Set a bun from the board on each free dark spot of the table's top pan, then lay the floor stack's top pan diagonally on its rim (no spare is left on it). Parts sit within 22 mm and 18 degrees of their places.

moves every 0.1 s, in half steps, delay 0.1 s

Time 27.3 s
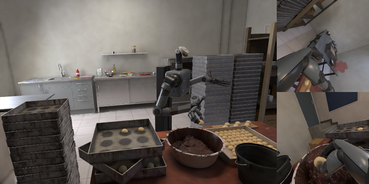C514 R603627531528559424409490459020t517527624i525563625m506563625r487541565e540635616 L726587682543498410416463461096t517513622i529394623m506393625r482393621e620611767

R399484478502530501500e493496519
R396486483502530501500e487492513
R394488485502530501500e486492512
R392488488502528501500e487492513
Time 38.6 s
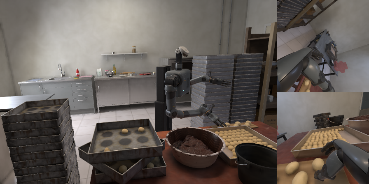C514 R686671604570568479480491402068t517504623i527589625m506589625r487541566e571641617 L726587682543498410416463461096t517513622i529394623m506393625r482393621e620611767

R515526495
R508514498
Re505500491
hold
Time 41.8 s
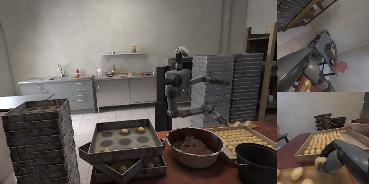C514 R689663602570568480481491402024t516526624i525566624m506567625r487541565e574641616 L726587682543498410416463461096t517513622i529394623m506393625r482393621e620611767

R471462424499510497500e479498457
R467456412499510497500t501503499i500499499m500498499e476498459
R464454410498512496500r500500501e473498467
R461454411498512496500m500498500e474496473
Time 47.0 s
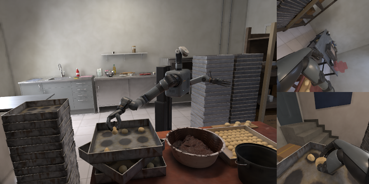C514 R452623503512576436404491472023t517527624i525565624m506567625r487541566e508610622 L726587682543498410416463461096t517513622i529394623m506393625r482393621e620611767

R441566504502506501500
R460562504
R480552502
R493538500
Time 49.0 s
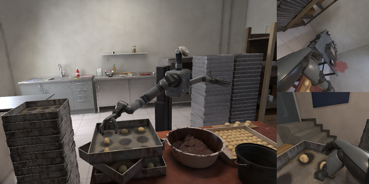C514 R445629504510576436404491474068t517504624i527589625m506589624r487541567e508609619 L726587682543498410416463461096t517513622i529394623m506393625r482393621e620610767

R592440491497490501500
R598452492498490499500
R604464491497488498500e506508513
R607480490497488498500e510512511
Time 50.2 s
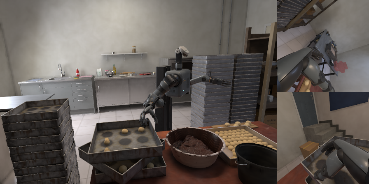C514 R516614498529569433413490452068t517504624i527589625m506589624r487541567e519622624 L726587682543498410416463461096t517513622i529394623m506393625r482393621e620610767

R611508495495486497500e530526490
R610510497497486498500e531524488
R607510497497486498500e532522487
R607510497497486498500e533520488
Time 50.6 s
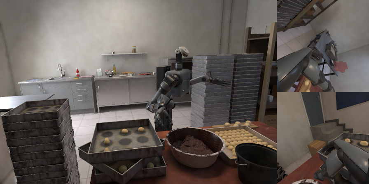C514 R537616497535567434417490445068t517504624i527589625m506589624r487541567e526627622 L726587682543498410416463461096t517513622i529394623m506393625r482393621e620611767

R608512500497486498500e533520488
R611512502498486496500e533520485
R608512503498486496500e533520485
R608512503497484498500e535518484
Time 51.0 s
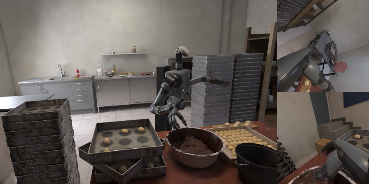C514 R561618497543564436423490438068t517504624i527589625m506589624r487541567e533632619 L726587682543498410416463461096t517513622i529394623m506393625r482393621e620611767

R607514505497484498500e528514484
R610514508498484496500e519508481
R608516515499484497500e514506481
R605518520501484498500e511504481
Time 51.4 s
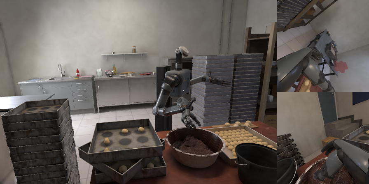C514 R588621499552562441431489429068t517504624i527589625m506589624r487541567e539635615 L726587682543498410416463461096t517513622i529394623m506393625r482393621e620611767

R605518524500484500500e519506484
R602518529500484500500e527510491
R600518535501484498500e531512495
R602520541501484498500e532510498
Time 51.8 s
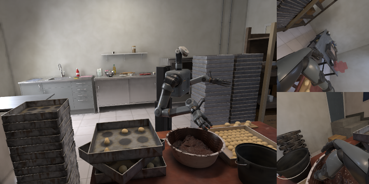C514 R611625505558562447439489421068t517504624i527589625m506589624r487541567e544637612 L726587682543498410416463461096t517513622i529394623m506393625r482393621e620611767

R598520546502484501500e521506492
R594520550502484501500e512502484
R592522553502484501500e510502483
R588522559503484502500e520504491
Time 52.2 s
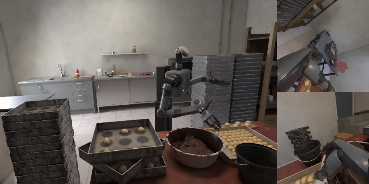C514 R633630516563563454449489415068t517504624i527589625m506589624r487541567e549638610 L726587682543498410416463461096t517513622i529394623m506393625r482393621e620611767

R585524564502484504500e526506500
R582524569502484504500e525506501
R579526574504484505500e519504495
R573526577504484505500e516500486
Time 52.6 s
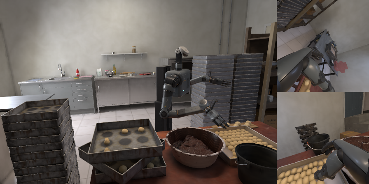C514 R651635531566565463459489409068t517504624i527589625m506589624r487541567e554639609 L726587682543498410416463461096t517513622i529394623m506393625r482393621e620611767

R566528580504484505500e515502491
R562526582505484508500e521504504
R562526587505484508500e522502495
R557528591505484508500e519500484
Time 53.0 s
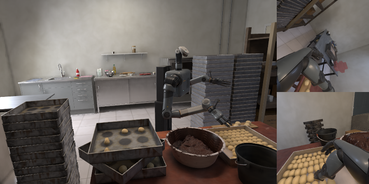C514 R665641549566569472470490405068t517504624i527589625m506589624r487541567e559640608 L726587682543498410416463461096t517513622i529394623m506393625r482393621e620611767

R553530591504484509500e522502495
R550528591504484509500e526502492
R547528596504484509500e529500487
R544530597504484509500e530500481
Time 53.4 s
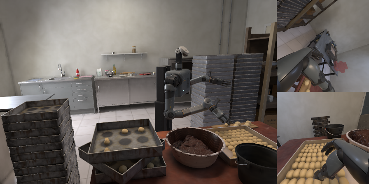C514 R677647569564574481482491402068t517504624i527589625m506589624r487541567e564640606 L726587682543498410416463461096t517513622i529394623m506393625r482393621e620610767

R542530596504484509500e537498485
R539528597504484509500e542498486
R537528600505484510500e550494476
R534528598503486511500e554492481
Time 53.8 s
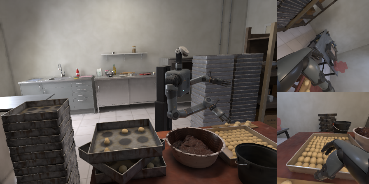C514 R685654591561579489493492401068t517504624i527589625m506589624r487541567e572640603 L726587682543498410416463461096t517513622i529394623m506393625r482393621e620611767

R532528594503486511500e548496506
R527524582503486511500
R522518567502490508500
R515514552501492505500
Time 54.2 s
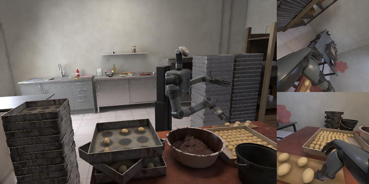C514 R691659608555583495502492400068t517504624i527589625m506589624r487541567e582639603 L726587682543498410416463461096t517513622i529394623m506393625r482393621e620611767

R510510537501494503500
R506504518
hold
R500500500
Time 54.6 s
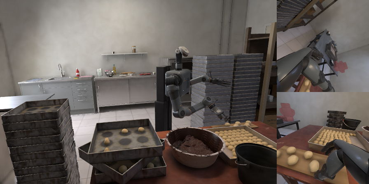C514 R693661617553584497506493400068t517504624i527589625m506589624r487541567e585639607 L726587682543498410416463461096t517513622i529394623m506393625r482393621e620611767

hold
R501504498
R514522497502500501500
R525544497
R530552497502500501500e522494499
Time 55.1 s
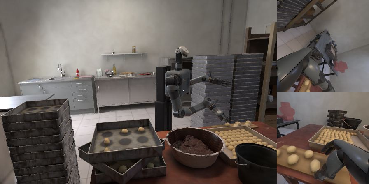C514 R695665616553585498506493400068t517504624i527589625m506589624r487541567e586639608 L726587682543498410416463461096t517513622i529394623m506393625r482393621e620611767

R526550495e523494497
R519540495502500501500
R513530498
R504516500
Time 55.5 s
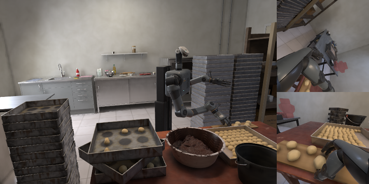C514 R700675616552585498506494400068t517504624i527589625m506589624r487541567e590638608 L726587682543498410416463461096t517513622i529394623m506393625r482393621e620611767

hold
hold
Rm500499501
Rt500502500i500497500m500497501
R500498500504504500500t500507500i499491500m500491501
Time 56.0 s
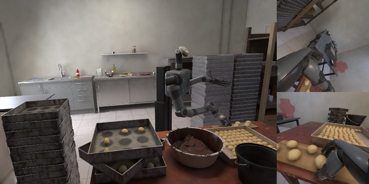C514 R701675616553585498506493400069t517504624i527589625m506590624r487541567e591638608 L726587682543498410416463461096t517513622i529394623m506393625r482393621e620611767

R501492503t500511500i499488500m500488500
R501494503503502499500t500511500i499488500m500488500
Rt500510500i500495500m500495500
Rt500503500i500495500m500495500
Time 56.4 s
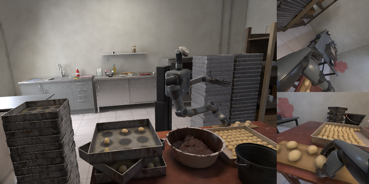C514 R701674616553585498504495400045t517515624i526575625m506577625r487541567e591638609 L726587682543498410416463461096t517513622i529394623m506393625r482393621e620611767

R498500499500498500500t500502500m500496500
R500502500t500499500i500499500m500499500
R500502500497498501500t501513498i500494499m500494499r500500499
R500502500497496501500t502525494i499488498m500489497r500500497
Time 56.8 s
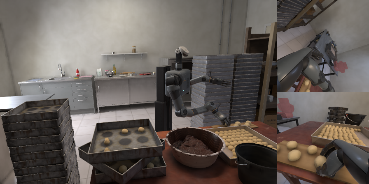C514 R701674616553585499505495400040t517518624i526573625m506574625r487541567e591638609 L726587682543498410416463461096t517513622i529394623m506393625r482393621e620611767

Rt502528492i499485497m500486496
R500502500498498499500t501518495i499489498m500490497r500500497
R500502500498496499500t500507499i499493499m500495499r500500497
R500500500497496501500t500501500i500496499m500497500r500500497
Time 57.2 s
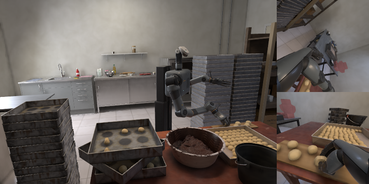C514 R701675616553585498508493401015t518534621i525566624m506566623r487541563e591638608 L726587682543498410416463461096t517513622i529394623m506393625r482393621e620611767

R500500500497496501500t500500501i500496499r500500497
R500496500t500500501i500497499m500498500r500500497
R500490500500500500500t500501500i500498500r500501498
R500478500502502501500t500501500m500499500
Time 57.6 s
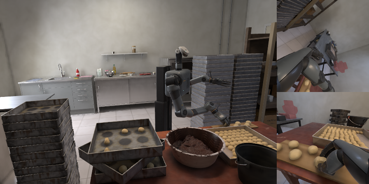C514 R701674616553585498510492401021t517528623i525565624m506566624r487541560e590638607 L726587682543498410416463461096t517513622i529394623m506393625r482393621e620611767

R500464500503504499500r500500502
R500454500503504499500t500501500m500499500r500500503
R500452500503504499500r500499503e510496499
R500468500t500501500r500500503
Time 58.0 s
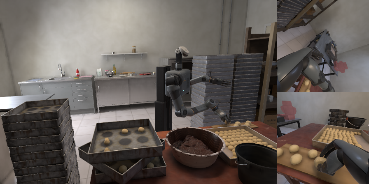C514 R701666616553585499507494400023t517526624i525565624m506566624r487541561e591638608 L726587682543498410416463461096t517513622i529394623m506393625r482393621e620611767

Ri500499500
Rr500500502
Rm500499500
R498498496r500499501
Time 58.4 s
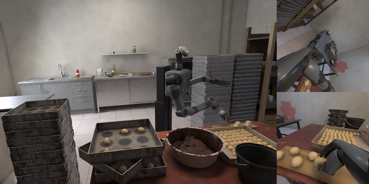C514 R701664616553585498507494400024t516526624i525566625m506566624r487541564e592637608 L726587682543498410416463461096t517513622i529394623m506393625r482393621e620610767

R487486471499504497500r500500501
R474476442499508495500r500500501
R465468423500510493500e462504463
R460464412500512493500e461500448
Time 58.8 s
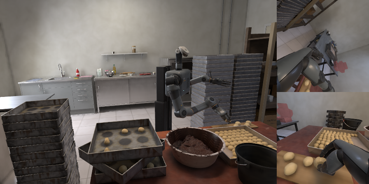C514 R697660608555584496503494400024t516526624i525565625m506566625r487541565e588638605 L726587682543498410416463461096t517513622i529394623m506393625r482393621e620610767

R457460408498514492500e459498452
R457460408498514492500e457496462
R456460410500514493500e456496468
R455460412497514493500e457494471
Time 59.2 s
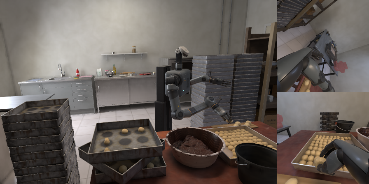C514 R689652590559580491494493400024t516526624i525565625m506566625r487541565e579638595 L726587682543498410416463461096t517513622i529394623m506393625r482393621e620610767

R453462413497514493500e454492472
R451462411497512493500e454492472
R448464412497512493500e454492476
R448462417497514493500e454490479
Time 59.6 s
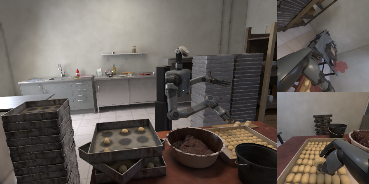C514 R679644570562577484484493402024t516526624i525565625m506566625r487541565e569636589 L726587682543498410416463461096t517513622i529394623m506393625r482393621e620610767

R445462417497514493500e456486480
R442464418497514493500e454486484
R441462417497514493500e453486485
R438464420497514493500e453484488
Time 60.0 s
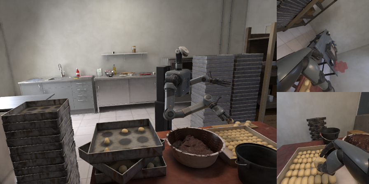C514 R668636552564574477474492404024t516526624i525565625m506566625r487541565e559633585 L726587682543498410416463461096t517513622i529394623m506393625r482393621e620611767

R436466424497514493500e454484491
R431466425496516495500e454482495
R429466428496516495500e453482500
R425466431496514495500e451482503
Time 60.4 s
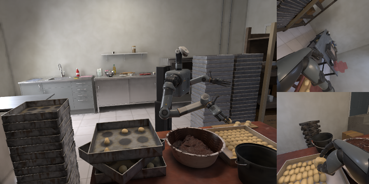C514 R652627532564570468463492408024t516526624i525565625m506566624r487541565e549630583 L726587682543498410416463461096t517513622i529394623m506393625r482393621e620610767

R423470434496514495500e449484506
R418470438496514495500e452482510
R415472443498514496500e452482517
R411474446497516498500e453482520
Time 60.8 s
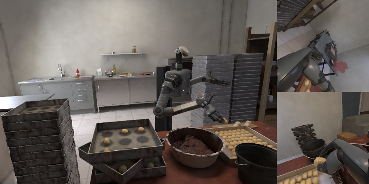C514 R635620518563567460453491412024t516526624i525565625m506566624r487541565e538626584 L726587682543498410416463461096t517513622i529394623m506393625r482393621e620611767

R408476451497516498500e455484524
R408478455498514499500e457486528
R403478460498514499500e458484531
R401480463497516501500e460484534
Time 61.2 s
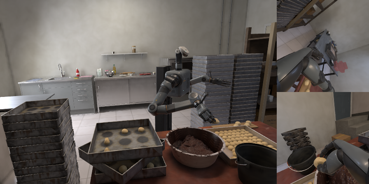C514 R614615507560565453444491417023t516526624i525565625m506566624r487541565e528622589 L726587682543498410416463461096t517513622i529394623m506393625r482393621e620611767

R399482469499516502500e465486537
R399484474501516503500e467486539
R398488480501516503500e468484541
R394490485501516503500e468484544
